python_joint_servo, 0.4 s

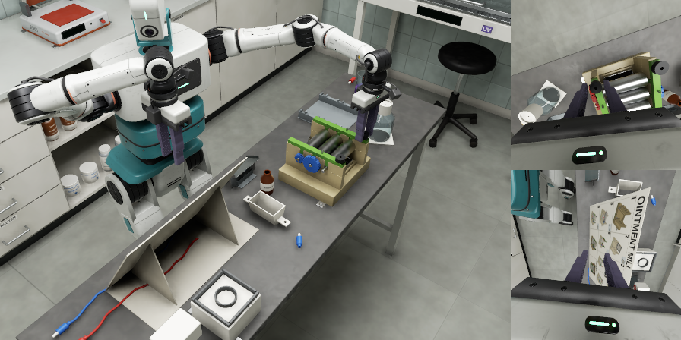R joints 135 42 -103 98 -54 103 144, 400 -200 315, 1 0 -100, 100 4 1, 40. L joints 108 42 -107 55 -77 94 10, 579 395 163, 0 0 -100, -2 -100 0, 39. Torso joints 378. Base. Camera 1238 -719 1122, -54 52 -66, 69 72 0
right.servo_j([2.364, 0.726, -1.800, 1.704, -0.950, 1.795, 2.517])
right.gripper.move(0.040)
left.servo_j([1.891, 0.736, -1.861, 0.959, -1.336, 1.649, 0.173])
left.gripper.move(0.039)
torso.move(0.378)
base.move(0.000, 0.000, 0.000)

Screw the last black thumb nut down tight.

right.servo_j([2.366, 0.726, -1.799, 1.702, -0.949, 1.797, 2.516])
left.servo_j([1.921, 0.730, -1.924, 0.961, -1.292, 1.627, 1.037])
torso.move(0.377)
